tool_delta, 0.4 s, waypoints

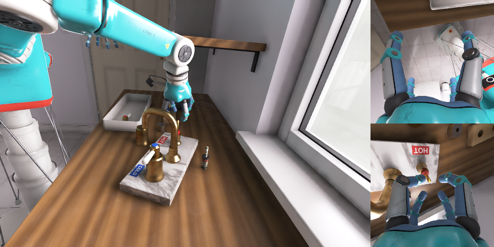R -2 234 550, 8 95 31, 84 -23 48, 39, tips 0 -26 123, 26 0 123, 0 26 123, -26 0 123. L -425 81 1017, 0 100 0, 67 0 -74, 126, tips 0 73 123, 73 0 123, 0 -73 123, -73 0 123. Base. Camera 379, 4 44 90, 100 -9 0

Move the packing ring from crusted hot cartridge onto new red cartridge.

R449521474511487510501t500500500i500500500m500500500r500500500 L500500500 B500500500
